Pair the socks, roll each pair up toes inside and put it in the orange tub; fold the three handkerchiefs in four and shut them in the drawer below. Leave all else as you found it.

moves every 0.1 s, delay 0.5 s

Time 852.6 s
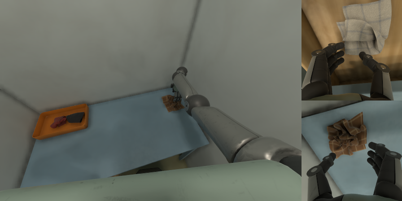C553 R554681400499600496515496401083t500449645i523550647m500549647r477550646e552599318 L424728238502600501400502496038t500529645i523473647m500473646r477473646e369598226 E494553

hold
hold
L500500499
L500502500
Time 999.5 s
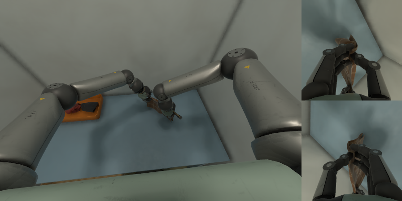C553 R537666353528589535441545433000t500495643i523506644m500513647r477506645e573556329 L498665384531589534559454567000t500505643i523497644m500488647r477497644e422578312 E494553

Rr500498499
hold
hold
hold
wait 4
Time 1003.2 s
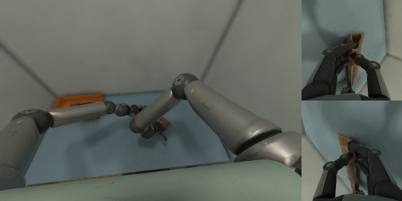C553 R520687334538581546446559440000t500495643i523504645m500513647r477504644e534577323 L482687365540580545553439560000t500505643i523497644m500488647r477497644e397592293 E494553

R492504488501500499500e484503490 L492503489501500499500
R494502492e488502492 L494502491
R496501494e492501495 L496501494
L499500496
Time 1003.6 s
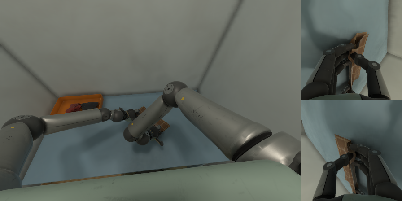C553 R515691328540578548447562442000t500495643i523504645m500513647r477504644e525581318 L476691360542577548551437558000t500505643i523497644m500488647r477497644e392594288 E494553

hold
R501499499
hold
hold
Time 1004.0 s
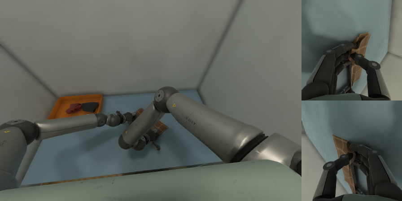C553 R510694323541577549448564443000t500495643i523504645m500513647r477504644e518583313 L472693355543576549550435557000t500505643i523497644m500488647r477497644e389595284 E494553

hold
R502500499
hold
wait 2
R502501500t500506497m500491497r500499500 L501501500t500494497m500509497
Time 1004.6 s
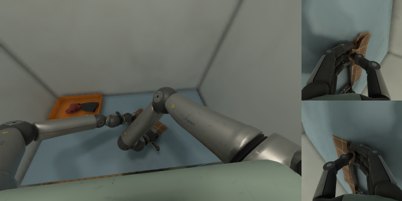C553 R510694323541577549448564443000t500495643i523504645m500513647r477504644e517583313 L471693354543576549550435557000t500505643i523497644m500488647r477497644e388595284 E494553

R503502501498500502500t500501499i500502501m500494498r500502501 L502503501499500501500t500499499i500497501m500506498r500497501
R503501501494500505500t500493501i500507502m500499499r500508502 L503502501496500504500t500507502i500492502m500500499r500492502
R502499501491500508500t500494502i500506502m500498500r500506502 L503498501492500507500i500494502m500502499r500493502
R502499500489500510500t500490502i500508502m500502500r500508502 L502497500489500509500t500511502i500492501m500498499r500492501
R501498499488500511500t500495501i500503500m500501500r500503500e539486521 L501497500488500511500t500505501i500497501m500499500r500497501
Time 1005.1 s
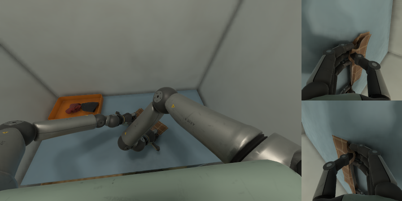C553 R510694323541577549448564443000t500495643i523504645m500513647r477504644e517583313 L471693354543576549550435557000t500505643i523497644m500488647r477497644e388595284 E494553

R500498498488500511500t500494500i500505500m500504500r500505500 L501498499488500511500t500506500i500495500m500496500r500495500
R500499498488500511500t500499500i500501500m500501500r500501500e545493515 L501499498488500511500t500502500i500498500m500498500r500498500
R499500498489499510500t500496500i500504500m500504500r500504500e547502510 L499500497488500510500t500505500i500495500m500495500r500495500
R499500497489499509500t500498500i500502500m500502500r500502500e545506506 L499499497489500510500t500502500i500498500m500498500r500498500
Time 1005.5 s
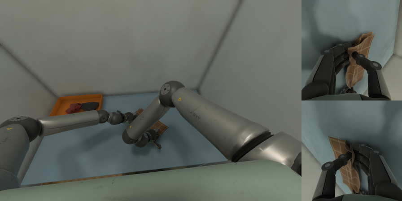C553 R511695323534584541443554437003t500490644i523509646m500511647r477510646e524580318 L472694354537583542554444562003t500510644i523491646m500489647r477491646e391594287 E494553

R499500497490500509500t500495500i500505500m500505500r500505500 L499499496491500509500t500505500i500495500m500495500r500495500
R498499496492500508500t500498500i500502500m500501500r500501500 L499499496491500508500t500502500i500498500m500498500r500498500
R497499495493500507500t500496500i500504500m500504500r500504500 L497499495492500507500t500505500i500495500m500495500r500495500
R496499494493500507500t500498500i500502500m500501500r500501500 L496499494493500506500t500502500i500498500m500498500r500498500
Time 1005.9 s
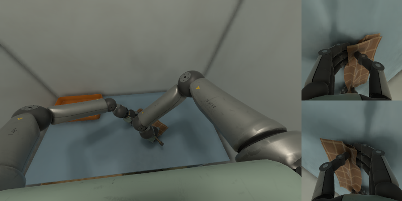C553 R510695322522594527437535430011t500485645i523513646m500514647r477514646e541575325 L471694354525593528561462570011t500515645i523487646m500487646r477487646e399590296 E494553

R494500492494500505500t500495500i500505500m500505500r500505500 L494500492494500505500t500505500i500495500m500495500r500495500
R493500491496500503500t500493500i500507500m500507500r500507500 L493500491496500504500t500507500i500493500m500493500r500493500
R492500490497500503500t500493500i500507500m500507500r500507500 L491500489497500503500
R491500488r500505500 L491500489
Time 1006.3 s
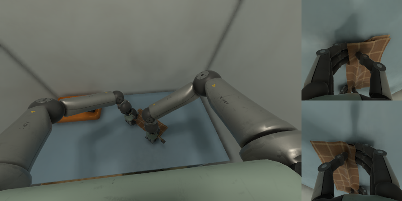C553 R508695321508599512434514426018t500481645i523517647m500517647r477517647e556576327 L470695352511599512565484574019t500519645i523482646m500482646r477483646e408588303 E494553

R491499488 L491498488499501501500
R491497488 L491497488
R492493490 L492493490
R494489492 L493489492
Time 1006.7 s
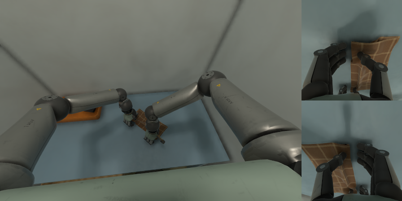C553 R505695318501600504434504425029t500476645i523523647m500522647r477522647e561576327 L467695349504600504566494575030t500525645i523477646m500477646r477477646e413587305 E494553

R497486495 L496486495
R498486497 L499485497
R500491498 L500490498
hold
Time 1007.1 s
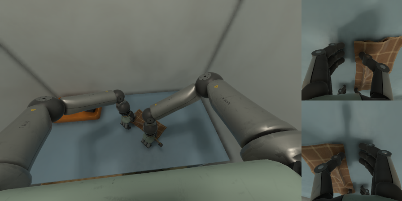C553 R501695313500600503434502425035t500473645i523526647m500526647r477526647e559578327 L463694344503600503566496575036t500528645i523474646m500474647r477474646e409586304 E494553

hold
hold
R503498503500497501500t500497500i500503500m500503500r500503500 L501498498500497500500t500504500i500496500m500496500r500496500
R506496507500493501500t500493500i500507500m500507500r500507500 L501496496500493500500t500507500i500493500m500493500r500493500
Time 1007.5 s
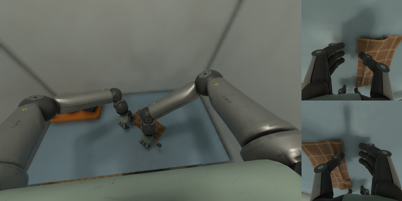C553 R500690311500600503434502425036t500473645i523526647m500526647r477526647e558576328 L461689342503600503566496575036t500528645i523474646m500474647r477474646e405584303 E494553

R509495511500490500500t500490500i500510500m500510500r500510500 L501495495500490500500t500510500i500490500m500490500r500490500
R511494513499488500500t500489500i500511500m500511500r500511500 L501494494499487500500t500511500i500490500m500490500r500490500
R511494515499486501500e511485503 L501493493499486499500t500508500
R511493517500484501500 L500494493499485499500
R510494517500484501500 L500495493499484499500
